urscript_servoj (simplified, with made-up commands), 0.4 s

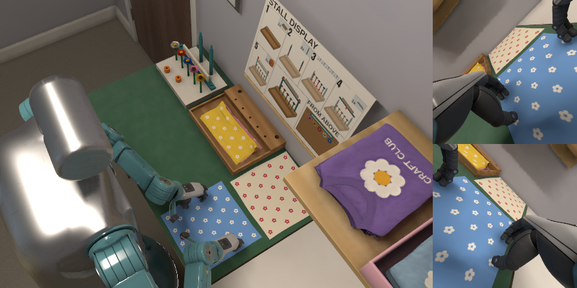R joints 7 54 -44 129 3 -67 64, 354 -237 23, 0 0 -100, 100 1 0, 41, tips 15 19 124, 21 75 125, 4 75 125. L joints 30 7 -75 105 -12 -95 74, 352 -37 22, 0 0 -100, -100 -2 0, 40, tips 15 -19 124, 21 -75 125, 4 -75 125. Torso joints 314. Base. Camera 96 -558 1399, 28 43 -86, 85 -53 2
right: servoj([0.1177, 0.9499, -0.7756, 2.2580, 0.0451, -1.1623, 1.1163])
right: rq_move(146)
right: set_thumb([0.015, 0.019, 0.124])
right: set_index([0.021, 0.075, 0.125])
right: set_middle([0.004, 0.075, 0.125])
left: servoj([0.5178, 0.1139, -1.3094, 1.8343, -0.2139, -1.6667, 1.3001])
left: rq_move(148)
left: set_thumb([0.015, -0.019, 0.124])
left: set_index([0.021, -0.075, 0.125])
left: set_middle([0.004, -0.075, 0.125])
set_torso([0.314])
set_base([0.000, 0.000, 0.0000])

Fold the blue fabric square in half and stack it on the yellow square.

right: servoj([0.1151, 0.9445, -0.7776, 2.2470, 0.0378, -1.1534, 1.1169])
left: servoj([0.5139, 0.1142, -1.3110, 1.8223, -0.2168, -1.6526, 1.3040])
left: rq_move(147)
